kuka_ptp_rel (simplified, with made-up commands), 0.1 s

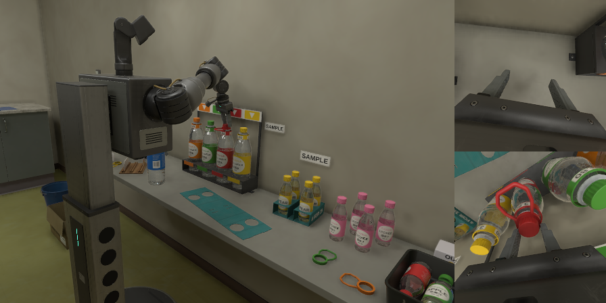R joints 111 -17 -122 44 -75 27 170, 663 8 337, 23 -8 -97, 31 95 0, 42. L joints 86 62 -123 87 -22 -7 -79, 595 487 90, 52 -12 -85, -22 -98 0, 81. Torso joints 778. Base. Camera -578 -1040 629, 74 62 -27, 65 -76 4

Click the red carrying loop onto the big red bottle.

R: PTP_REL {A1 -0.36, A2 0.11, A3 0.16, A4 0.24, A5 0.16, A6 -0.51, A7 0.22}
